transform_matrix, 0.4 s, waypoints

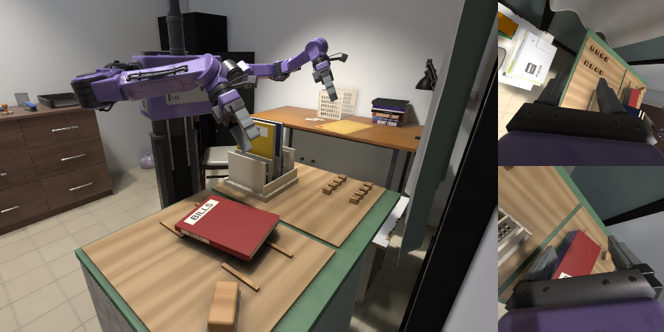R 690 -84 230, 65 16 -74, 74 -33 58, 94. L 531 428 282, 60 -11 -79, 42 -79 44, 60. Base. Camera 1206 -449 433, -75 53 -40, 58 82 0
right matrix: 0.156 0.741 0.654 0.690 0.930 -0.334 0.157 -0.084 0.334 0.583 -0.740 0.230; gripper: 0.094
left matrix: 0.675 0.423 0.605 0.531 0.598 -0.794 -0.112 0.428 0.433 0.437 -0.788 0.282; gripper: 0.060
base: 0.000 0.000 0.000

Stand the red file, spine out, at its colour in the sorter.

right matrix: -0.337 0.580 0.742 0.724 0.915 0.016 0.403 -0.142 0.222 0.815 -0.536 0.182
left matrix: 0.674 0.423 0.605 0.531 0.598 -0.794 -0.111 0.428 0.433 0.437 -0.788 0.283
